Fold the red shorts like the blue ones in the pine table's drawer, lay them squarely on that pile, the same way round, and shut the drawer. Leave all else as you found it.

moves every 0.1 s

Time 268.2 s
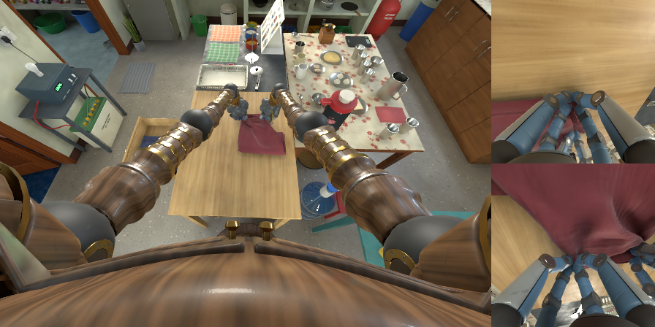C564 R529738450484596525435471570000t500489679i515503680m502508683r491499681e549623339 L491738450518596523432495573007t500511679i509501681m499484679r487499680e456624342

R499501493
hold
hold
hold
R500499493e504505498 L498499493
R500496492e514518490 L498495493
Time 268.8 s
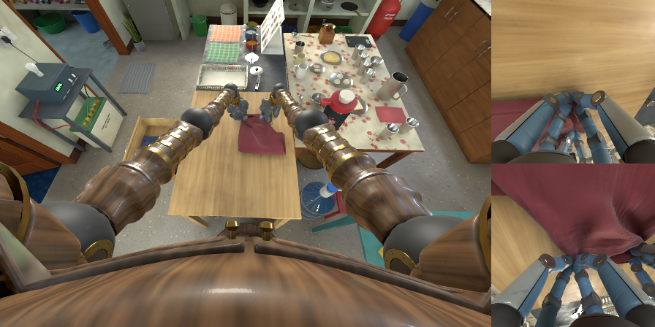C564 R529738450484596525435471570000t500489679i515503680m502508683r491499681e549623339 L491738450518596523432495573007t500511679i509501681m499484679r487499680e456624342

R500490491e522527484 L498490491
R499485488e522527483 L499485490
R500480488e516519486 L499480490
R500477490e511512490 L499477490
R500481492 L499481492
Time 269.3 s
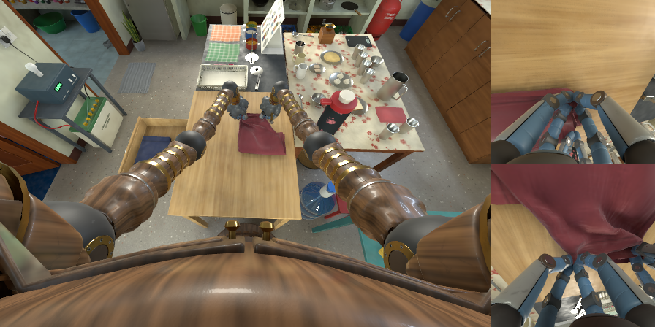C564 R529731445484596525435471570000t500489679i515503680m502508683r491499681e561638327 L490731445518596523432495573006t500511679i509501681m499484679r487499680e447640331

R500490495 L500489496
R500497498
hold
L499499499
hold
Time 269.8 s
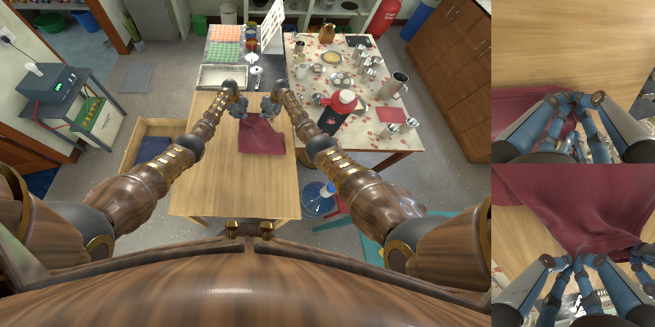C564 R529728445484596525435471570000t500489679i515503680m502508683r491499681e562640326 L490729445518596523432495573006t500511679i509501681m499484679r487499680e446641329

hold
R501499497
L499499498
hold
hold
hold
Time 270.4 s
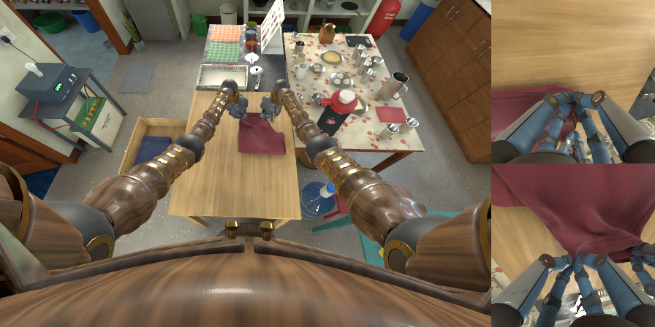C564 R529728445484596525435471570000t500489679i515503680m502508683r491499681e562640326 L490729445518596523432495573006t500511679i509501681m499484679r487499680e446642330

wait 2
R502499497 L501499498
R506499495500501500500 L506499497500501500500 B501501503
R512498493 L512498495 B503502506
R517498491500502500500 L517498493500502500500 B506503510
R523500488500503500500 L522499492500503500500 B507504513
